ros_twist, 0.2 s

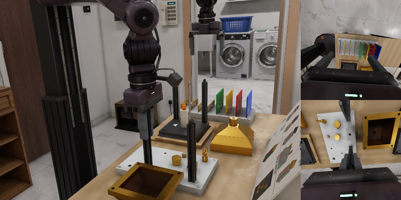R 442 -263 100, 0 0 -100, 0 -100 0, 16. L 433 277 227, 0 0 -100, 100 0 0, 110. Base. Camera 758 -798 376, -47 83 -29, 88 47 -6

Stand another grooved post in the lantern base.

right_twist: {linear: {x: 0.001, y: -0.001, z: 0.018}, angular: {x: 0.00, y: 0.00, z: 0.00}}
right_gripper: {position: 0.000}
left_twist: {linear: {x: 0.000, y: 0.000, z: 0.000}, angular: {x: 0.00, y: 0.00, z: 0.00}}
left_gripper: {position: 0.110}
cmd_vel: {linear: {x: 0.000, y: 0.000}, angular: {z: 0.00}}
